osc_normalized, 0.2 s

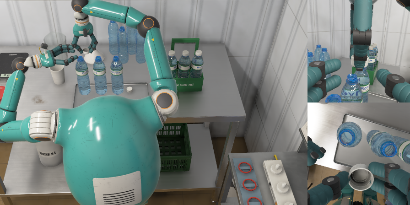R 432 46 303, 0 1 -100, 17 -98 -1, 23, tips 0 -19 145, 12 20 146, -12 21 146. L 423 105 297, 17 -98 1, -98 -17 0, 44, tips 0 31 146, 12 -30 147, -12 -30 147. Base. Camera -1000 69 1384, 68 -17 -71, -21 -98 3

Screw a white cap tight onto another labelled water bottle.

[0.000, 0.000, 0.000, 0.000, 0.000, 0.000, 0.88, 0.000, 0.000, 0.000, 0.000, 0.000, 0.000, 0.000, 0.000, 0.000, 0.023, -0.163, -0.009, 0.010, 0.018, 0.000, 0.31, 0.000, 0.000, 0.000, 0.000, 0.000, 0.000, 0.000, 0.000, 0.000, 0.000, 0.000, 0.000]
